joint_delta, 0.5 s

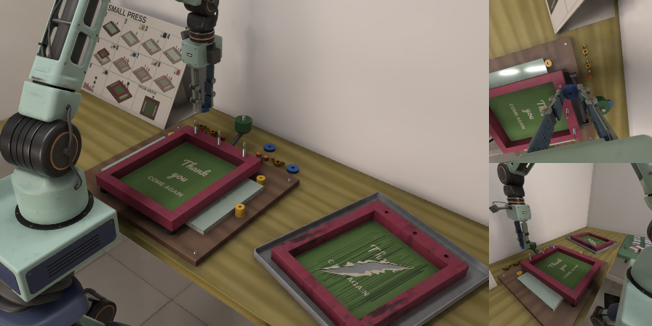R joints -14 32 -8 90 5 58 -84, 559 76 953, 0 0 -100, 100 -2 0, 33. Torso joints 325. Base. Camera -387 -781 1621, 66 49 -56, 62 -79 3

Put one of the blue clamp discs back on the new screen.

R493468503584496447507490 B500500500
